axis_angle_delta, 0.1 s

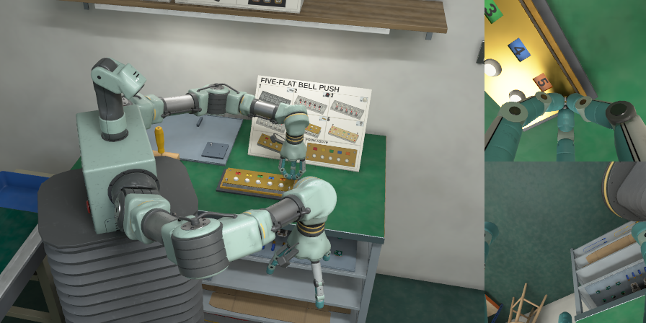R 383 -438 276, 0 0 -100, 0 100 0, 142, tips 0 -82 147, 71 41 147, -71 41 147. L 609 187 48, 0 0 -100, 49 87 0, 4, tips 0 11 146, 9 -5 146, -9 -4 146. Base. Camera -16 -1226 1254, 24 76 -60, 95 -30 0

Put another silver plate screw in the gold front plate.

right position: 0.0 0.0 0.0; rotation: -0.73 -0.69 -0.04 0.1
left position: -0.1 0.0 -0.1; gripper: 0.0; thumb: 0.0 -0.6 -0.3; index: -0.7 0.4 -0.4; middle: 0.7 0.4 -0.4
base: 0.0 0.0 0.0
